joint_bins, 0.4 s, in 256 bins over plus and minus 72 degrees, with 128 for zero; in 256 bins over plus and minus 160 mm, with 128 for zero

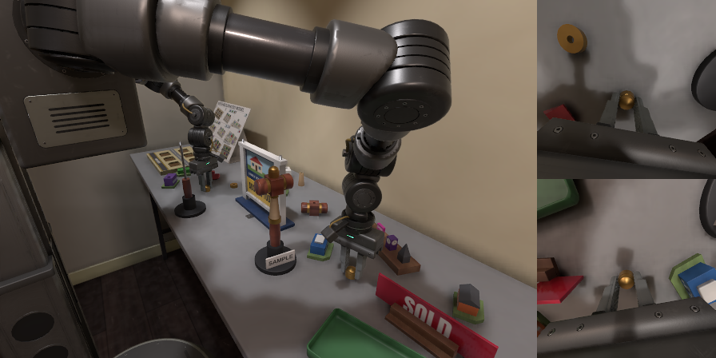R joints 79 42 -123 87 -49 -7 -53, 486 -371 23, 0 0 -100, -15 99 0, 26. L joints 75 40 -120 99 -52 -17 75, 437 312 18, 0 0 -100, -95 -32 0, 26. Torso joints 813. Camera 15 -683 489, 55 74 -39, 80 -61 -3

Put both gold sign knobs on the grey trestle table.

127 127 128 127 129 128 127 0 128 128 128 127 128 128 128 0 128
